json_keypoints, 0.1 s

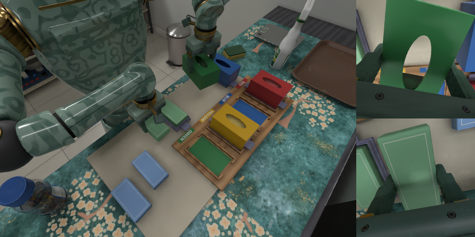R 397 -53 88, 0 0 -100, 1 -100 0, 56. L 374 224 162, -1 0 -100, 28 96 -1, 82. Base. Camera 701 -209 609, -41 38 -83, 71 71 -2
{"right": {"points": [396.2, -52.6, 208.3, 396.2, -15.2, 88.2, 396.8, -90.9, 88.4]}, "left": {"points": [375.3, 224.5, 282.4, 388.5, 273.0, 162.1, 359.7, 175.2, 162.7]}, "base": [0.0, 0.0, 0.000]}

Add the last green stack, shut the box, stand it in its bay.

{"right": {"points": [395.0, -45.9, 208.5, 394.8, -11.5, 88.3, 395.4, -81.3, 88.6]}, "left": {"points": [375.1, 224.5, 282.6, 386.9, 268.2, 162.3, 360.9, 179.9, 162.9]}, "base": [0.0, 0.1, 0.000]}
